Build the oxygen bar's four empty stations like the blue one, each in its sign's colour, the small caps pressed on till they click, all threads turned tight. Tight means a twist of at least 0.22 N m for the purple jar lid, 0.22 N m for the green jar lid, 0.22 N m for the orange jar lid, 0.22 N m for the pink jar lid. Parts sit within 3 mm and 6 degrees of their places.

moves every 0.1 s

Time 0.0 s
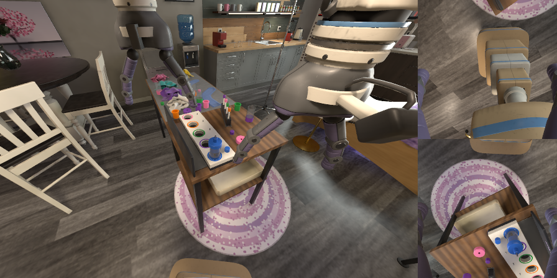C542 R530547288500600500400500508126t500426646i500574647e579478258 L472537323500600500600500492126t500575646i500426647e445478267 E504542

R500499499 L500499498
R500497499 L500497498
R500492498e500498508 L499492498e498492498
R499485498e500493513 L499485499e496483497
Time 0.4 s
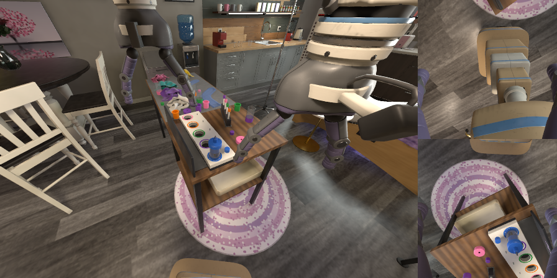C542 R530546288500600500400500508126t500426646i500574647e579479259 L472537323500600500600500492126t500575646i500426647e445479267 E504542

R499479499e499487513 L499479499e497478497
R499474499e497483508 L500473499e500477497
R500472498e496480504 L500471498e502477498
R500473498e497478500 L500473498e503479501
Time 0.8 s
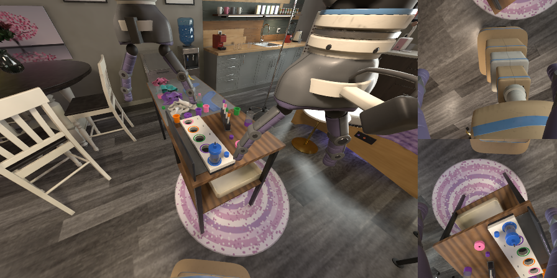C542 R530545288500600500400500508126t500426646i500574647e578481263 L472535323500600500600500492126t500575646i500426647e445478265 E504542

R500477499e498478500 L499477498e502480503
R500478499e499479501 L500478499e501480502
R499478499e499479501 L500478499e501479502
R499478499e499479501 L499479499e501480502
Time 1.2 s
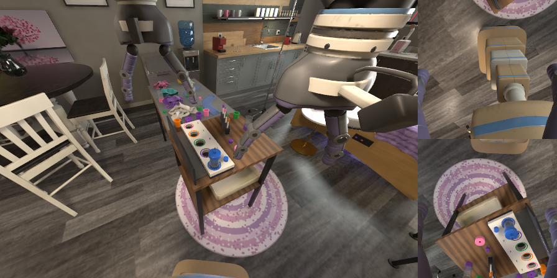C542 R530545289500600500400500508126t500426646i500574647e578481263 L472536324500600500600500492126t500575646i500426647e445478266 E504542

R500478498e499479500 L499477499e502480502
R500477498e500479500 L500477499e502480502
R500478499e499479500 L500477498e502480502
R500478499e499479501 L500478498e501479502
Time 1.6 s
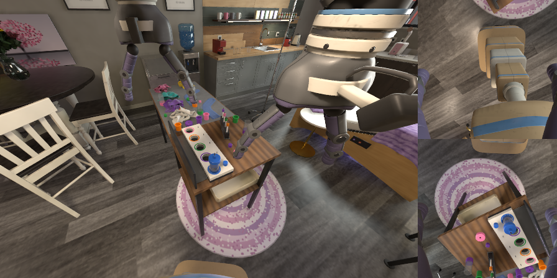C542 R530545289500600500400500508126t500426646i500574647e578480263 L472535324500600500600500492126t500575646i500426647e445477266 E504542

R500480498e500480503 L500480499e499479502
R499484498e502483505 L499485499e497480504
R499491499e501490504 L499491499e498488504
Le500497503
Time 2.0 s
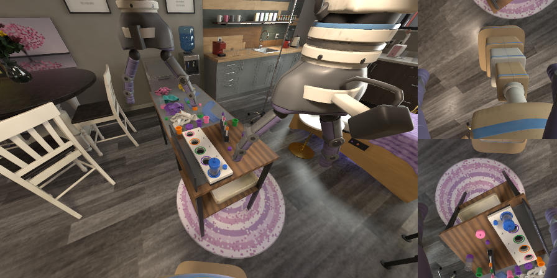C542 R530547289500600500400500508126t500426646i500574647e579481264 L472538324500600500600500492126t500575646i500426647e444478267 E504542

hold
R500498498
hold
Rt500501500i500499500 Lt500499500i500501500
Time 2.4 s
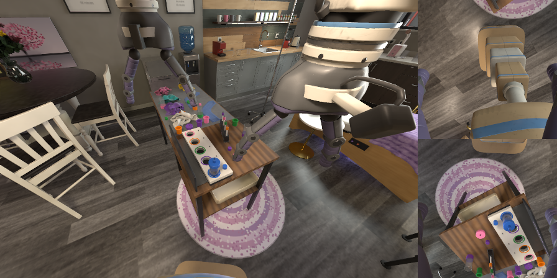C542 R530547289500600500400500508126t500426646i500574647e579481264 L472537324500600500600500492126t500575646i500426647e444477267 E504542

R505498502500497500500t500512500i500488500 L502504498497496500500t500488500i500512500
R512496507500493500500e504495491 L507513496492490500500e515514519
R522504516500487500500t500511499i500489499e510494487 L509519496489485499500t500489500i500511500
R533518523501480500500t500507499i500490499e517497490 L507514497491489499500t500493500i500510500
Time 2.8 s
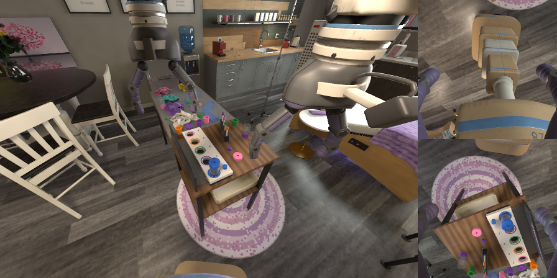C542 R537548295500600500400500494105t500439646i500560647e581480261 L474543323502599488600499507106t500562646i500439647e447482273 E504542

R529520519501483500500t500506500i500489500e515502497 Lt500494500i500511500
R514509507500491500500t500505500i500488500e507502500 L500499497t500495500i500511500
R503501500t500506500i500488500e501501500 Lt500494500i500511500
Rt500507500i500488500 Lt500493500i500510500
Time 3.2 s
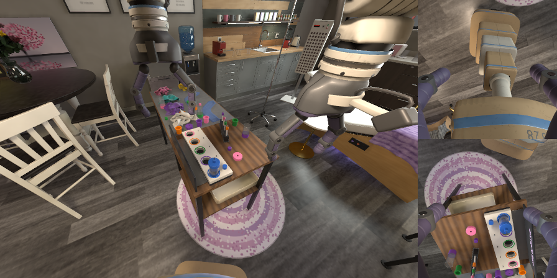C542 R542553298500600499402500481087t500445646i500548647e585480260 L475543323502599487600499509089t500555646i500450647e448482273 E504542

Rt500508500i500490500 Lt500493500i500504500
Rt500508500i500495500 Lt500492500i500504500
R499498499t500508500i500496500 Lt500498500i500501500
Rt500508500 Lt500496500i500514499
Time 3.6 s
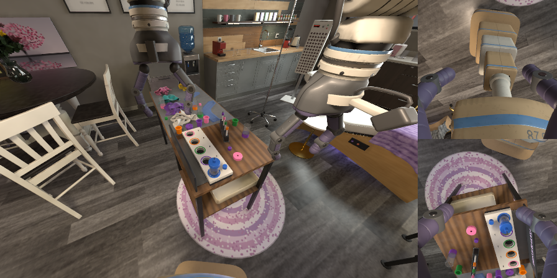C542 R542553298500600500402500481067t500456646i500539647e585480260 L475543323502599487600499509074t500547647i500456647e448483274 E504542

R498497498t500499500i500494499 Lt500499500i500501500
Rt500510499i500480496 Lt500497500
Rt500505500i500494500 Li500499500
Rt500514498i500487498 Lt500498500i500497500
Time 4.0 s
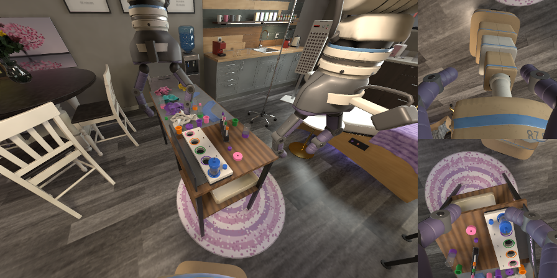C542 R542552298500600500402500481048t500463646i500528645e585480260 L475543323502599487600499509069t500545647i500459647e448483274 E504542

R501501500t500499500i500511502 L499501498500498500500
R507507504500496500500 L498508496499492500500
R515514510501491500500t500494501 L497518493496484499500
R525523517501485500500 L498531491492475498500
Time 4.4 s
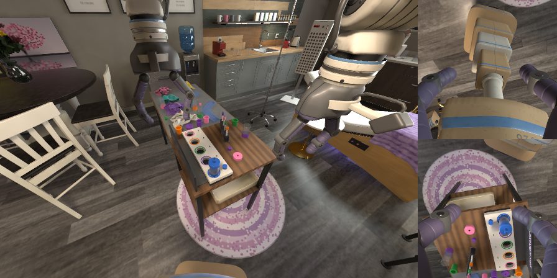C542 R547557302500600500404500473058t500462646i500537647e587481261 L474549322505599484597499524070t500544646i500457647e444483277 E504542

R531530523500480500500 L499539490488469496500
R536536526500477500500 L502544490485465493500e442535543
R538538528501476500500 L506546490483464489500e432548542
R538537527501477499500e517525520 L510544490483465485500e430561535
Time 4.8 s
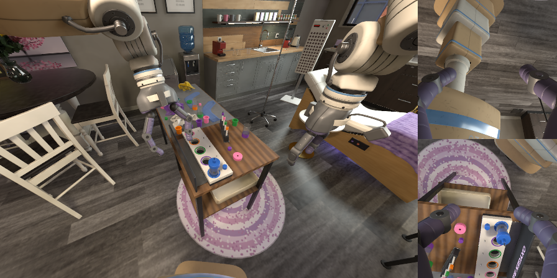C542 R562572313499600500417499444059t500462646i500537647e594488267 L477568317528591470574500568070t500544646i500457647e422497292 E504542

R540537527501476499500e518531524 L514544490483466481500e430574526
R540538528501476499500e518535524 L517543492484467477500e433581512
R539537527501477499500e513533521 L521542493486469474500e440582498
R538536525501478499500e510532519 L524542493489470470500e447583486
